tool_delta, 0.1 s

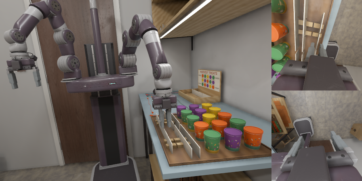R -541 65 676, 0 100 0, -99 0 -17, 94. L 106 269 560, 0 100 -8, -100 0 -4, 18. Base. Camera 347, -2 20 98, 100 8 0

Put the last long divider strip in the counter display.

R500500500 L501502511 B500500500
